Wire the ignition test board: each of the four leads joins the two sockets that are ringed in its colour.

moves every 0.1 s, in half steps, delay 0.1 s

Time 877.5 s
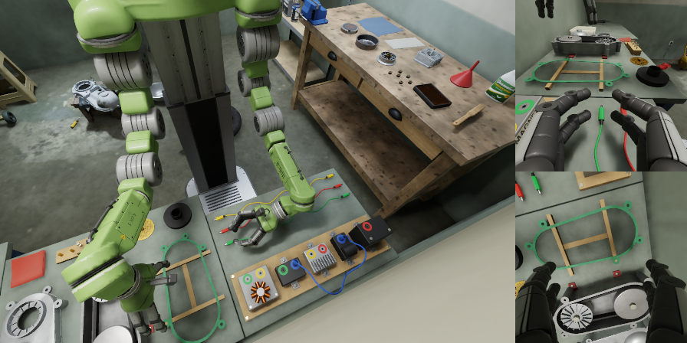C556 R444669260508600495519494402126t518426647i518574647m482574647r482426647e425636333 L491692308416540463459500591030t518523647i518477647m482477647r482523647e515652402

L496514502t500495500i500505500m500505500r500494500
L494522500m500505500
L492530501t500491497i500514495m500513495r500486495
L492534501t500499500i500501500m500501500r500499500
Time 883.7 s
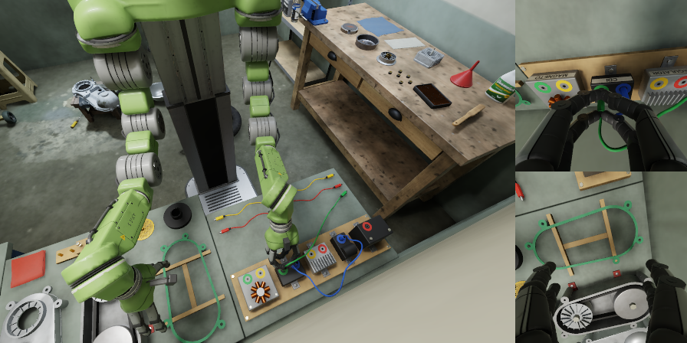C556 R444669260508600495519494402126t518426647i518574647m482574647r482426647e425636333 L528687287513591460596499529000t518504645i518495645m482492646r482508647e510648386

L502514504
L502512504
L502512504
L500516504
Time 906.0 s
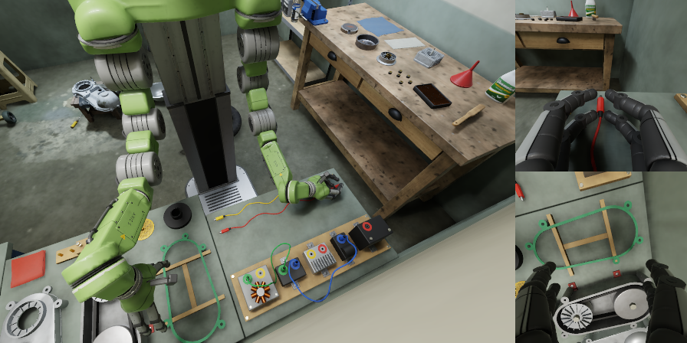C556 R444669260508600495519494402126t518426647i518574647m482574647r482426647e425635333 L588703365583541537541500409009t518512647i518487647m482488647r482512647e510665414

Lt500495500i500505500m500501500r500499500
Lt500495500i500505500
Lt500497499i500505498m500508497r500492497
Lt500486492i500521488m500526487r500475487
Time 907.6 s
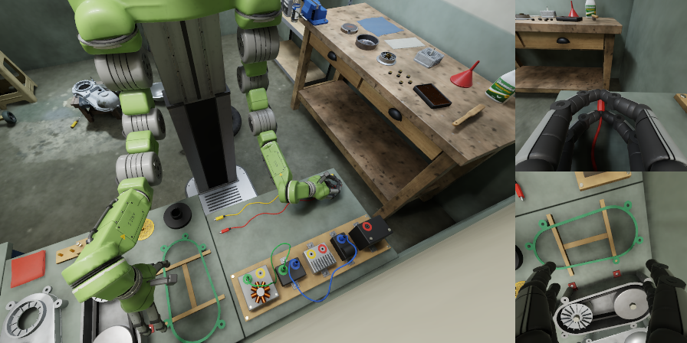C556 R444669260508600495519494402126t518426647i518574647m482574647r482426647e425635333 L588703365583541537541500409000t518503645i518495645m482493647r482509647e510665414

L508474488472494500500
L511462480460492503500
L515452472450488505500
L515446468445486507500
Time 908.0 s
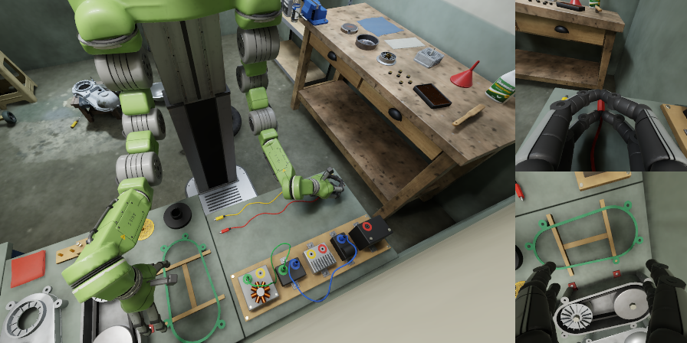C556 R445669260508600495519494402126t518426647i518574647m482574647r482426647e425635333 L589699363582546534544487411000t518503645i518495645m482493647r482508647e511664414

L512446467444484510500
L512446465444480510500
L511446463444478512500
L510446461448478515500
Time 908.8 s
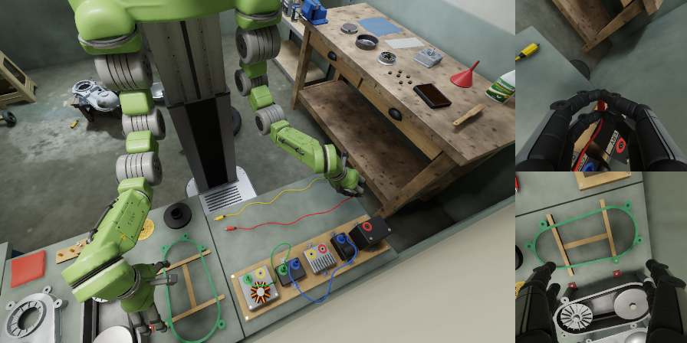C556 R445669260508600495519494402126t518426647i518574647m482574647r482426647e425635333 L594676345564577503573441466000t518503645i518495645m482493647r482508647e518654406

L507460458454470525500
L507466458457468526500
L507472458459468527500
L507476458460468529500
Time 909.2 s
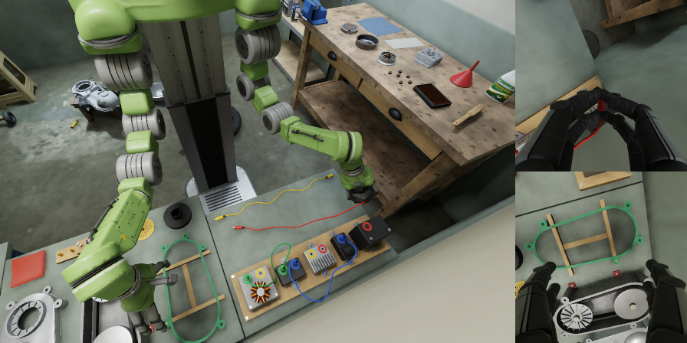C556 R445669260508600495519494402126t518426647i518574647m482574647r482426647e425635333 L595668335550586488587450504000t518503645i518495645m482493647r482508647e525646401

L507482458462466533500
L508488460464468534500
L509494464468470532500
L507498469474474528500
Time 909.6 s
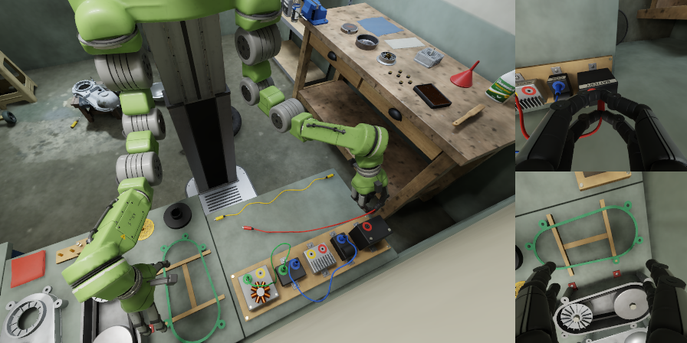C556 R445669260508600495519494402126t518426647i518574647m482574647r482426647e425636333 L596665325533591474590478537000t518503645i518495645m482493647r482508647e531639397

L504500479482480520500
L504500490488488513500
L500500496
hold
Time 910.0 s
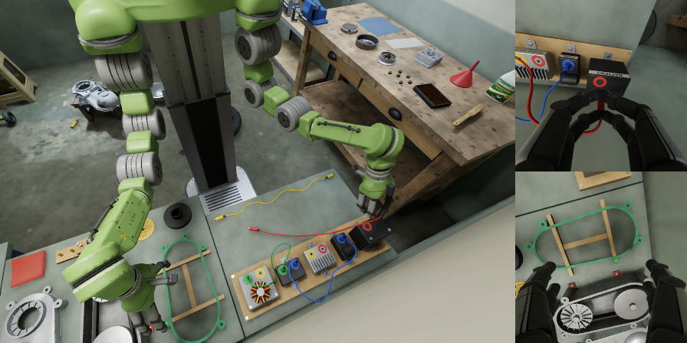C556 R445669260508600495519494402126t518426647i518574647m482574647r482426647e425636334 L598665319523591465585499553000t518503645i518495645m482493647r482508647e536636395

L499498503500500500500
hold
hold
L498506501
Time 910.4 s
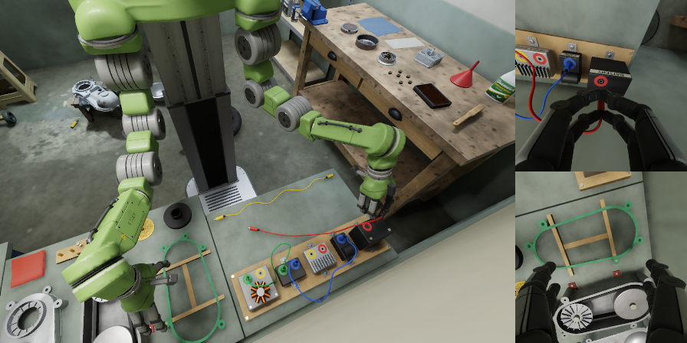C556 R445669260508600495519494402126t518426647i518574647m482574647r482426647e425635334 L598665319523591465585499553000t518503645i518495645m482493647r482508647e536636395

L496514502
L497524503
L497532503
L497532503
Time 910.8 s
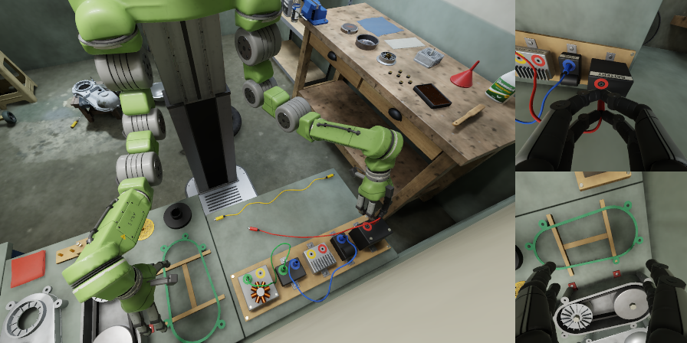C556 R445669260508600495519494402126t518426647i518574647m482574647r482426647e425635333 L597668319522591465585499553000t518503645i518495645m482493647r482508647e535637396

L497524503
L497518503
L499514503
L499510503
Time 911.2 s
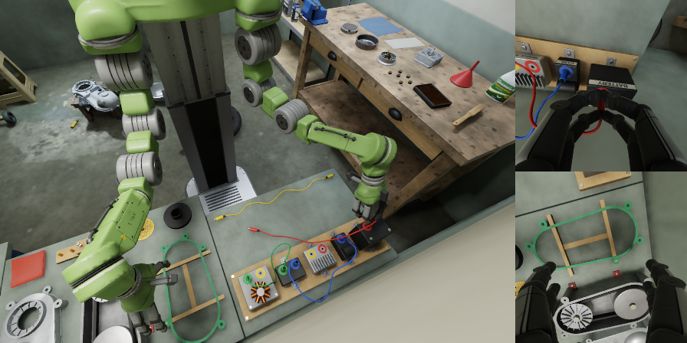C556 R445669260508600495519494402126t518426647i518574647m482574647r482426647e425635333 L597674319522591465585499553000t518503645i518495645m482493647r482508647e534640397

L499512503
L499514503
L499518503
L499522503
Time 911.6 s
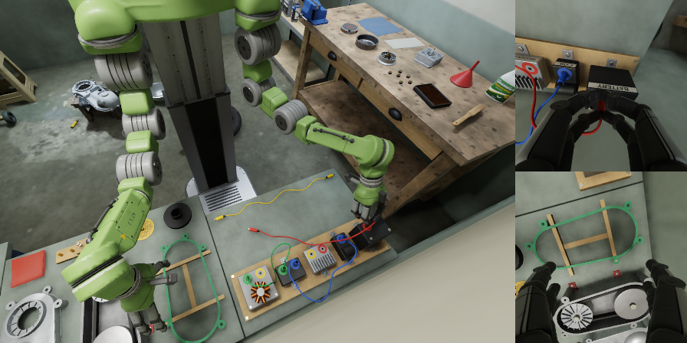C556 R444669260508600495519494402126t518426647i518574647m482574647r482426647e425635333 L597676319523591464585499553000t518503645i518495645m482493647r482508647e534642397

L498524505r500450455
L498522505
L499522503
hold
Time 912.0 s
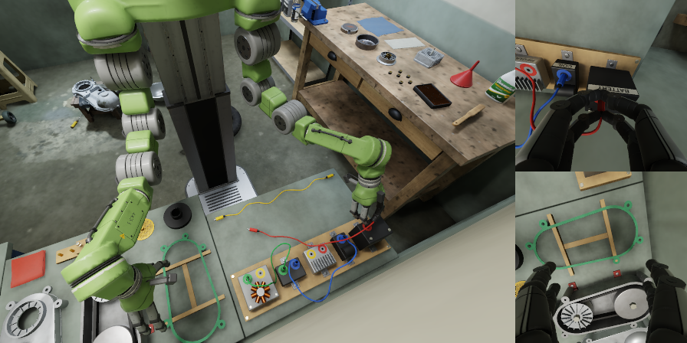C556 R444669260508600495519494402126t518426647i518574647m482574647r482426647e425635333 L597677319524590463585499553000t518503645i518495645m482493647r482508647e533643398

L499522503503500503500
hold
hold
L499506503
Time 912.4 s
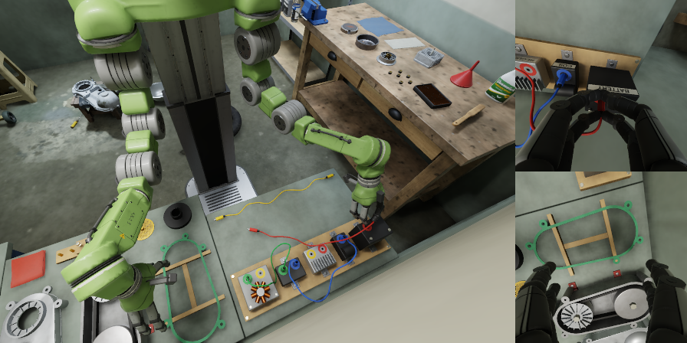C556 R444669260508600495519494402126t518426647i518574647m482574647r482426647e425635333 L597677319524590463585499553000t518503645i518495645m482493647r482508647e533643398

L499494503
L500490500
hold
hold
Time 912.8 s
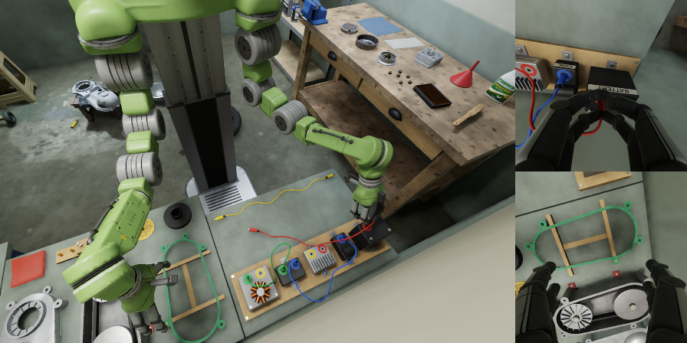C556 R445670260508600495519494402126t518426647i518574647m482574647r482426647e425636333 L597677319523591465585499553000t518503645i518495645m482493647r482508647e534642398

hold
hold
hold
hold
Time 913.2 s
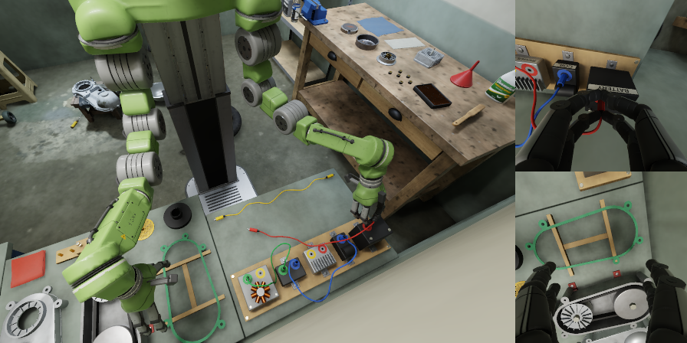C556 R445669260508600495519494402126t518426647i518574647m482574647r482426647e425635334 L597677319522591465585499553000t518503645i518495645m482493647r482508647e534642397

hold
hold
L497502503
L498508505
L498514505
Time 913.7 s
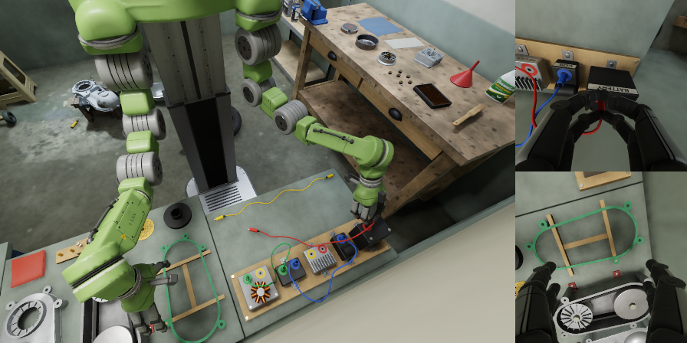C556 R445669260508600495519494402126t518426647i518574647m482574647r482426647e425635334 L597677319523591464585499553000t518503645i518495645m482493647r482508647e534642398

L498520505
L497516503
L499510503i500546460m500550455r500450456
L500502500t500476483i500536473m500540469r500460470
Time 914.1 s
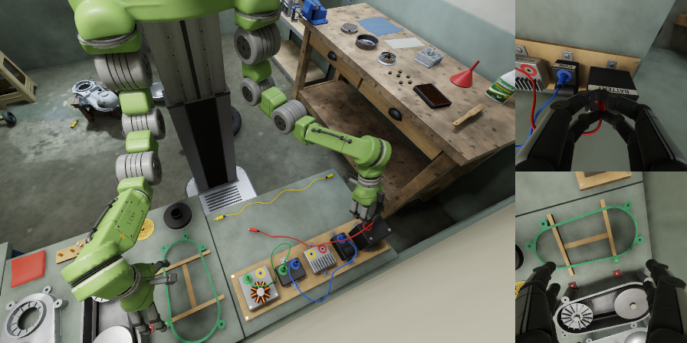C556 R444669260508600495519494402126t518426647i518574647m482574647r482426647e425635333 L597677320523590464585499553000t518503645i518495645m482493647r482508647e533643398

L500498500t500496496i500512493m500515491r500484491
Lt500511501i500492501m500494499r500505499
L497496503t500506502i500495502m500497500r500502500
L496488506t500509502i500490502m500491500r500508500
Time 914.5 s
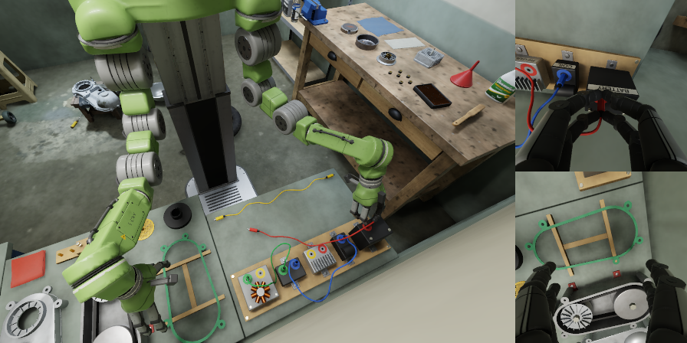C556 R445669260508600495519494402126t518426647i518574647m482574647r482426647e425635333 L597677319523591465585499553001t518509645i518493645m482490646r482510646e534642398

L493482509t500508501i500490501m500490500r500510500
L491472515500498504500m500493500r500507500
L486466519499496509500t500502500i500497500m500499500r500502500
L478464520499492520500t500505500i500494500m500496500r500504500
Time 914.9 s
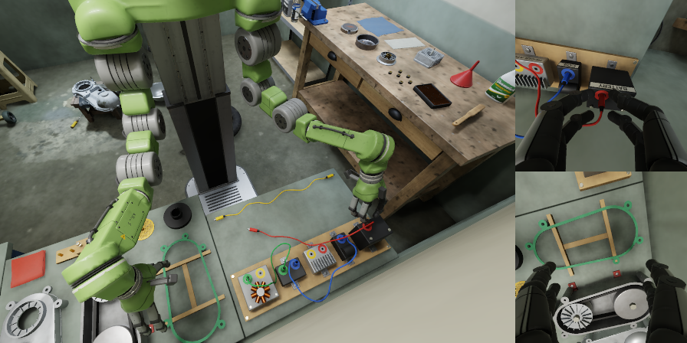C556 R444669260508600495519494402126t518426647i518574647m482574647r482426647e425635334 L595672321521591464584501554020t518518647i518482647m482482646r482519646e533641398

L467470520499486530500m500495500r500504500
L453480517500482543500
L437490515503478550500
L421496508507476553500
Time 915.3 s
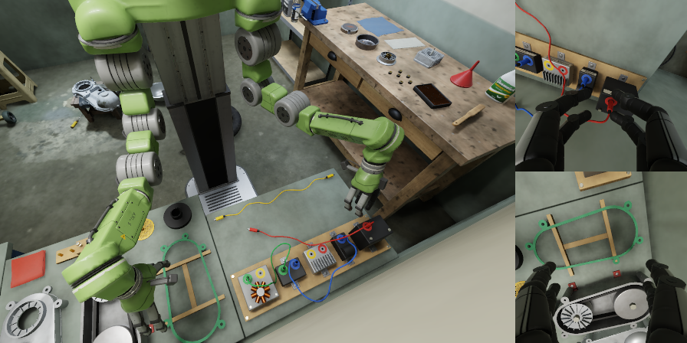C556 R445669260508600495519494402126t518426647i518574647m482574647r482426647e425635333 L587667325502594465575522563029t518522647i518478647m482477646r482522646e535634400

L408504501509476555500e500478496
L398512494512476556500e496498491
L393520492515476554500e494508490
L389524487517478553500e491508489
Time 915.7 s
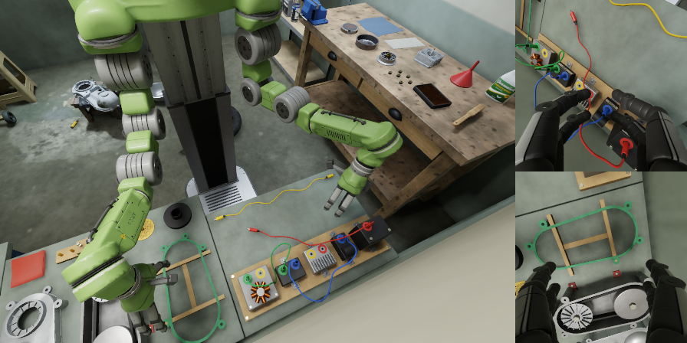C556 R445669260508600495519494402126t518426647i518574647m482574647r482426647e425635333 L566669324471591469549541577029t518523647i518477647m482477646r482522646e534630400

L390528484519480553500e488510487
Re501502497 L393534485522482549500e490510485
L395538486524484549500e491518482
L397542486528484547500e494524479
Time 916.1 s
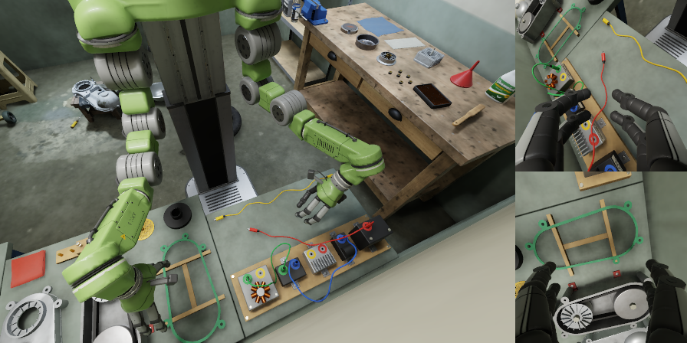C556 R445669260508600495519494402126t518426647i518574647m482574647r482426647e425636333 L542675321444579476521541589029t518523647i518477647m482477646r482522646e531632398

L403544485530484548500e494528474
L409546489533486549500
L422548493534488547500
L436546498532492541500
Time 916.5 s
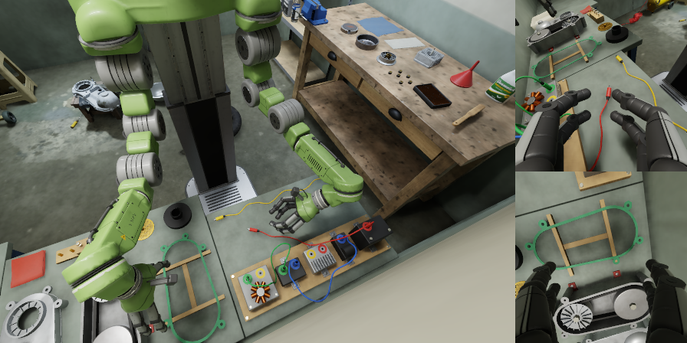C556 R445669260508600495519494402126t518426647i518574647m482574647r482426647e425636333 L521684318421560486499522597029t518523647i518477647m482477646r482522646e529637393

L451540502529494536500
L469528504521496526500
L484518504512498514500
L493508505505498507500
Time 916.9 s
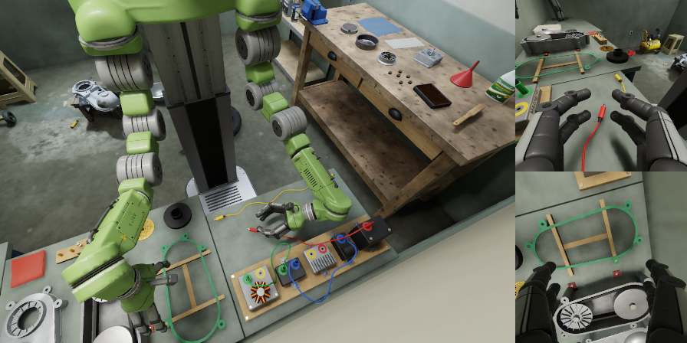C556 R445669260508600495519494402126t518426647i518574647m482574647r482426647e425636333 L512691318410542492493502600029t518523647i518477647m482477646r482522646e531638386

hold
hold
hold
Re501498497 L498504501500502500500t500497500i500503500m500502500r500498500e501510493
